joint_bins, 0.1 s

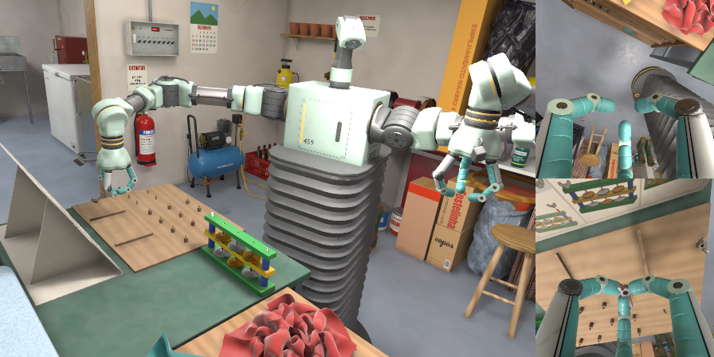R joints 94 62 -101 82 -118 100 -42, 511 -458 916, 0 0 -100, -85 -52 0, 11, tips 0 -13 132, 13 7 133, -11 6 132. L joints 148 78 -120 118 -121 140 -63, 324 420 1119, 0 0 -100, 64 -77 0, 31, tips 0 23 132, 20 -12 133, -20 -12 133. Torso joints 353. Base. Camera 1163 463 1410, -80 -49 -36, -54 84 8

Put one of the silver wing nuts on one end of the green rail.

129 123 130 137 127 131 139 0 128 128 128 128 128 128 128 128 128 128 128 128 128 128 128 128 55 128 128 128 128 128 128 128 128 128 128 128 128 128
